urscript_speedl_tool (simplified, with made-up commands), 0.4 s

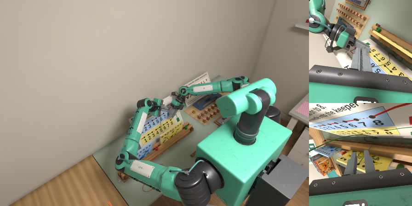R 74 1103 1092, -48 79 -39, 60 62 50, 18. L 31 975 1027, 63 64 44, -28 72 -64, 3. Base. Camera 1279, -3 66 75, 100 5 0

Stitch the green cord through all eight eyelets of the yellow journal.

right: speedl(in_tool([0.000, 0.000, 0.002, 0.00, 0.00, 0.00]), a=5)
right: rq_move(214)
left: speedl(in_tool([-0.040, 0.150, 0.133, -0.36, -0.15, 0.56]), a=5)
left: rq_move(255)
set_base([0.000, 0.000, 0.000])
